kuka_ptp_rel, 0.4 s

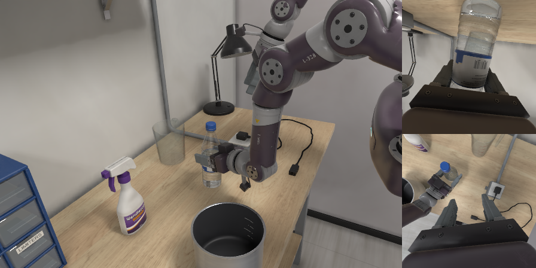R joints -10 27 -4 124 12 10 149, 480 -105 1228, 37 11 -92, 48 -87 9, 58. L joints -20 65 46 65 0 -71 -2, 578 3 1023, 91 -33 -26, 35 94 4, 65. Torso joints 948. Camera 166 676 1513, 48 -75 -47, -86 -51 -6

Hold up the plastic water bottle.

R: PTP_REL {A1 -0.80, A2 8.37, A3 -1.39, A4 -12.03, A5 10.48, A6 10.15, A7 0.09}
L: PTP_REL {A1 0.71, A2 -4.53, A3 1.13, A4 3.29, A5 -1.93, A6 -0.46, A7 -11.06}
L: GRIP(60.5)
